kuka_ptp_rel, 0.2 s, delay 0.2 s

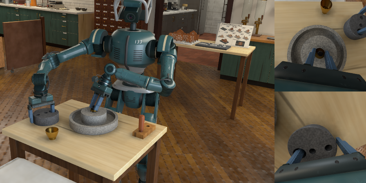R joints 66 43 -69 70 -108 88 -32, 555 -320 22, 0 0 -100, 83 -56 0, 102. L joints 63 11 -70 99 -136 86 43, 487 -61 97, 41 -26 -88, -54 -84 -1, 30. Torso joints 361. Base. Camera 1740 467 676, -91 -22 -34, -26 97 5

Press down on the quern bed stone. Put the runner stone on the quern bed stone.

R: PTP_REL {A1 0.01, A2 -0.03, A3 -0.01, A4 -0.05, A5 -0.01, A6 0.00, A7 -0.02}
L: PTP_REL {A1 -0.15, A2 0.13, A3 -0.10, A4 -0.01, A5 -0.10, A6 -0.21, A7 -0.04}
L: GRIP(0.4)
